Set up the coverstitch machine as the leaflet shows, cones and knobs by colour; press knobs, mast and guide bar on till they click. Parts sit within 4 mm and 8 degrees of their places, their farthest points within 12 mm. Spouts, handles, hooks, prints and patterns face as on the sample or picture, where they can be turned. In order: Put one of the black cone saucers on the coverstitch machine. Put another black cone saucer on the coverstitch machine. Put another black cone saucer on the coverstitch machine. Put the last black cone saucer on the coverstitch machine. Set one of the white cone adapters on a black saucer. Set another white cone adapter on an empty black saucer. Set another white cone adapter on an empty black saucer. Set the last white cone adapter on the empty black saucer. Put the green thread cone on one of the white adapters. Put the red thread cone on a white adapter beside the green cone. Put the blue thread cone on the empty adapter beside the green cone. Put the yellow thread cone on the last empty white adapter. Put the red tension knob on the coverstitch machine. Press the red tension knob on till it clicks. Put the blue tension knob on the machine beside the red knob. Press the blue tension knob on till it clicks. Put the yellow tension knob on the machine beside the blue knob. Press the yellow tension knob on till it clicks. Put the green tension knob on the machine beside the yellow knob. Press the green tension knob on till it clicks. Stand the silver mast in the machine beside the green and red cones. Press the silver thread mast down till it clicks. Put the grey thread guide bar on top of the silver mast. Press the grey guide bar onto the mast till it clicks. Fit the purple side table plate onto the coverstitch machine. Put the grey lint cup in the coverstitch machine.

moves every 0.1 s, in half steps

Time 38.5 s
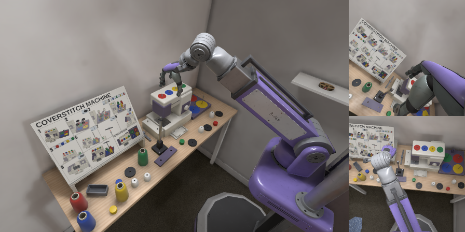C542 R498604406501600500430501572077t515502622i524593622m506594623r491532579l482532571e541566385

R449608477501524502500t500501500i500498501m500499500r500500499l500501500
R450606475501524502500t500508499i500493501m500494499r500500499l500500501
R451606477498524501500t500486500i500505499m500506500r500500501
R450604475498524501500m500503500
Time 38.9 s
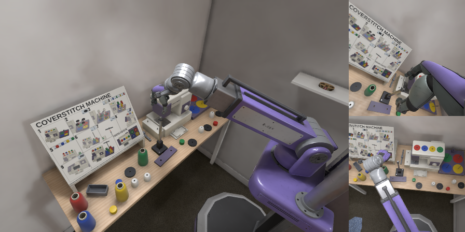C542 R487625401501600500443500582060t515512622i524587623m506588623r491532578l482532570e530583378

R451606477500524500500
R450606475501524502500
R450608475500522500500
R450606475498522501500
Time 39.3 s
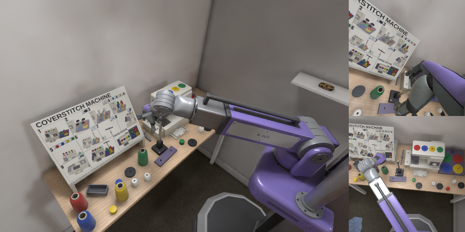C542 R477647397501600500457500590072t515504622i523591622m506591623r491531578l482532570e517600372

R450606475498524501500
R450606475500524500500
R451606477500524500500
R453606476500524500500
